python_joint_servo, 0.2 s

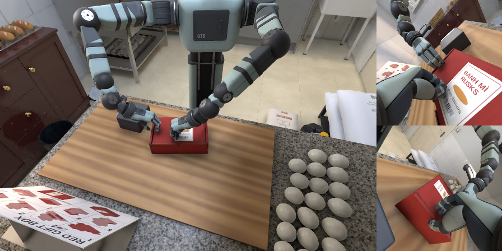R joints 111 57 29 97 8 -40 -130, 434 -248 844, 7 19 -98, -3 98 19, 25, tips 12 22 104, 18 62 106, 3 58 105, -11 57 102. L joints 95 1 53 74 8 -22 -87, 468 -137 847, -7 -13 -99, -1 99 -13, 0, tips 12 -41 103, 18 -45 106, 3 -41 104, -10 -43 102. Torso joints 734. Base. Camera 1022 -69 1514, -67 -3 -75, -2 100 -2
right.servo_j([1.946, 0.997, 0.504, 1.695, 0.146, -0.704, -2.270])
right.gripper.move(0.025)
right.move_thumb(0.012, 0.022, 0.104)
right.move_index(0.018, 0.062, 0.106)
right.move_middle(0.003, 0.058, 0.105)
right.move_ring(-0.011, 0.057, 0.102)
left.servo_j([1.654, 0.013, 0.920, 1.297, 0.148, -0.385, -1.511])
left.gripper.move(0.000)
left.move_thumb(0.012, -0.041, 0.103)
left.move_index(0.018, -0.045, 0.106)
left.move_middle(0.003, -0.041, 0.104)
left.move_ring(-0.010, -0.043, 0.102)
torso.move(0.734)
base.move(0.000, 0.000, 0.000)

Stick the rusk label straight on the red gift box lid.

right.servo_j([2.039, 1.036, 0.505, 1.750, 0.224, -0.695, -2.258])
right.gripper.move(0.034)
right.move_thumb(0.012, 0.018, 0.104)
right.move_index(0.018, 0.067, 0.106)
right.move_middle(0.003, 0.061, 0.105)
right.move_ring(-0.011, 0.061, 0.102)
left.servo_j([1.712, 0.035, 0.939, 1.354, 0.164, -0.384, -1.482])
left.gripper.move(0.010)
left.move_thumb(0.013, -0.023, 0.105)
left.move_index(0.018, -0.057, 0.106)
left.move_middle(0.002, -0.057, 0.106)
left.move_ring(-0.010, -0.056, 0.102)
